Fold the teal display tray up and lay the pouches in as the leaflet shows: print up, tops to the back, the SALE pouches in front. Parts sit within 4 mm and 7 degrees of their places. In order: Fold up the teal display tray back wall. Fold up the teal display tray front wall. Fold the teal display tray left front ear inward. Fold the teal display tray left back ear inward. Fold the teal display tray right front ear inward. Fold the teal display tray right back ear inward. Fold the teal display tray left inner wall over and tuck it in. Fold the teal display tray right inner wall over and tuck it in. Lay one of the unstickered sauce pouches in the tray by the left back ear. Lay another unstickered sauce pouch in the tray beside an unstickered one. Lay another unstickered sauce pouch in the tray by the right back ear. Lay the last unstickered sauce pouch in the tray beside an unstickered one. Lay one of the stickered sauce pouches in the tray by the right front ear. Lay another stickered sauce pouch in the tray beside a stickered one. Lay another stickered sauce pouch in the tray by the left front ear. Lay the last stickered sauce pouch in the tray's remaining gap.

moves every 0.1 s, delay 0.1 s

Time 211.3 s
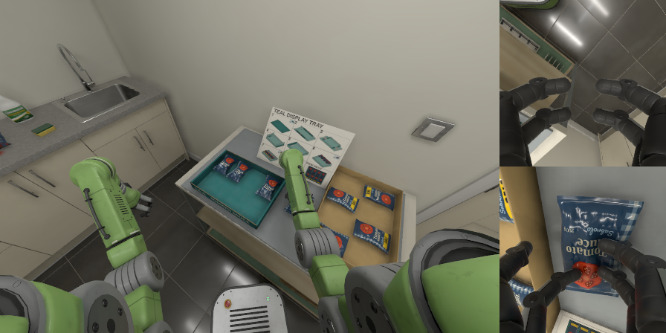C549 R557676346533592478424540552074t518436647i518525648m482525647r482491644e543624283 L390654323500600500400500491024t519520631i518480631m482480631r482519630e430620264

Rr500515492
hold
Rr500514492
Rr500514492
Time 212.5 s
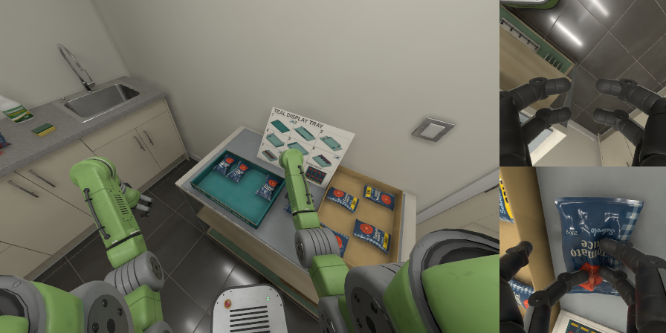C549 R557675346533592478424540552075t518436647i518527648m482526648r482500640e543624283 L390654324500600500400500491024t519520631i518480631m482480631r482519630e430620264

Rr500514491
hold
Rr500492505
Rr500486506
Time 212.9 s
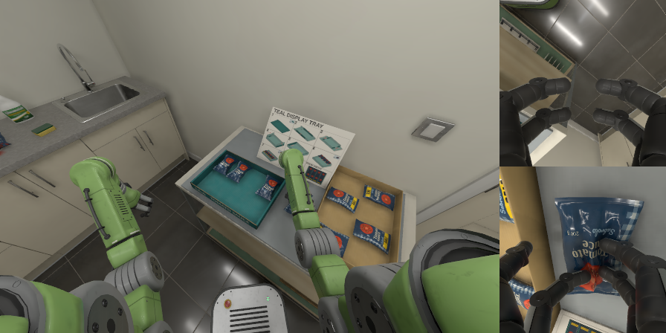C549 R557675346533592478424540552075t518436647i518527648m482527648r482502639e543624283 L390654324500600500400500491024t519520631i518480631m482480631r482519630e430620264

Rr500484507
Rr500483505
Rr500483504
R501502498r500483503
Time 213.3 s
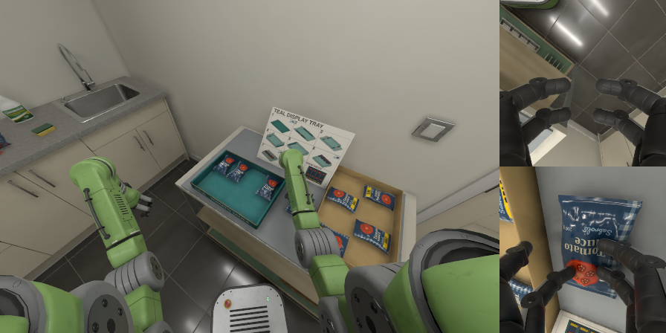C549 R557676346533592478424540552072t518436647i518523647m482523647r482480648e543624283 L390654323500600500400500491024t519520631i518480631m482480631r482519630e430620264

Rr500483502
Rr500482501
Rr500483500
Rr500485499
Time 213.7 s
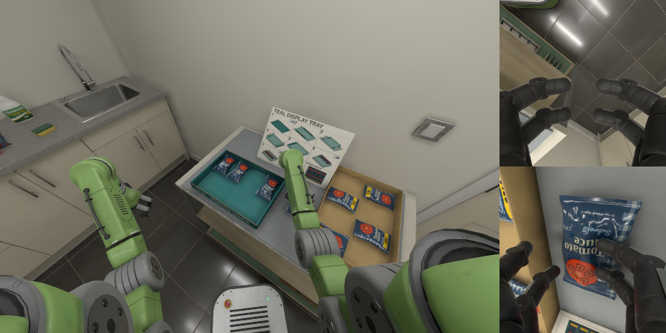C549 R557676346533592478424540552072t518436647i518523647m482522647r482460651e543624283 L390654323500600500400500491024t519520631i518480631m482480631r482519630e430620264

Rr500487498
Rr500488497
Rr500488497
hold
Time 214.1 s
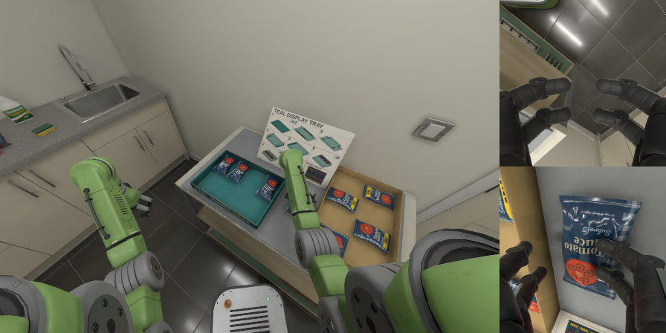C549 R557676346533592478424540552072t518436647i518523647m482522647r482444649e543624283 L390654323500600500400500491024t519520631i518480631m482480631r482519630e430620264

hold
Rr500498499
hold
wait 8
R500498499t500512500i500525499m500525500r500515500
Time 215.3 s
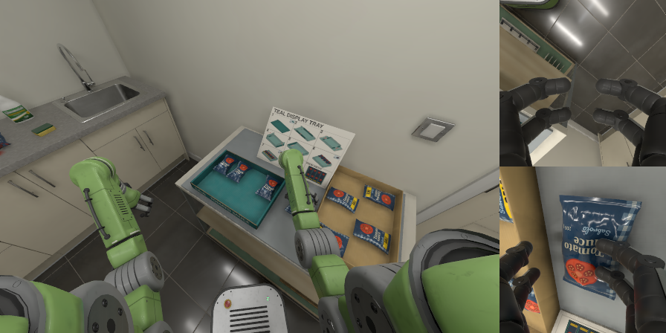C549 R557676346533592478424540552071t518436647i518523647m482522647r482437647e543624283 L390654323500600500400500491024t519520631i518480631m482480631r482519630e430620264

R500493499t500513500i500536498m500537498r500511500
R499488499501500502500i500539496m500540496
R498485498504501505500i500533495m500532495
R498484497508503510500i500519496m500509498
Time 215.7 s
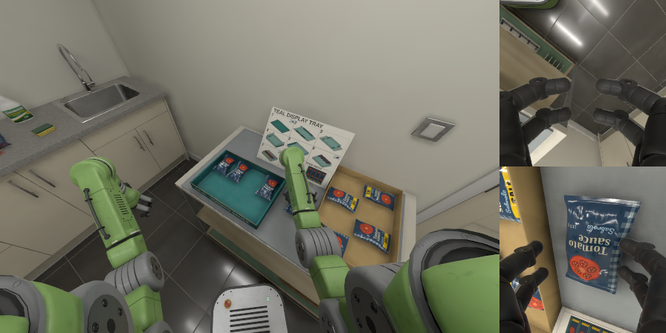C549 R557672346531593479423538552091t518448647i518555646m482557645r482448647e542622282 L390654323500600500400500491024t519520631i518480631m482480631r482519630e430620264

R500486495510505514500i500496501m500493502
R500487494511505516500i500487503m500488503
R500489495511505516500i500486503m500490502
R501492496509504513500
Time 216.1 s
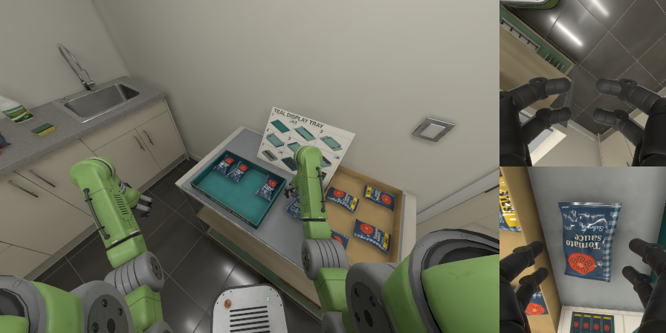C549 R556666344511599493422513561092t518449647i518557646m482555646r482448647e546624276 L390654323500600500400500491024t519520631i518480631m482480631r482519630e430620264

R501495497506503509500
R500498498503501504500
hold
hold
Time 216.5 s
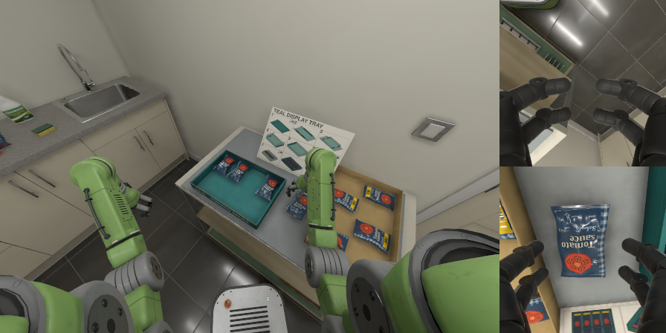C549 R555665344500600501423499564087t518449647i518552646m482552646r482448647e548628271 L390654323500600500400500491024t519520631i518480631m482480631r482519630e430620264

hold
R503504501
R506510503e501503504
R506518504e501504502
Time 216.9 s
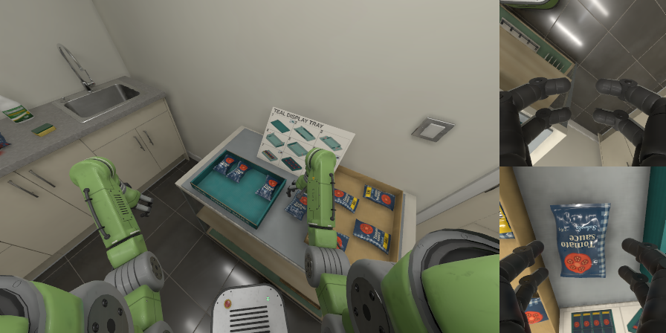C549 R556666344500600500423500564087t518449647i518552646m482552646r482448647e548628272 L390654323500600500400500491024t519520631i518480631m482480631r482519630e430620264

R505523503e501509501
R503525501
R501523500
R500517499
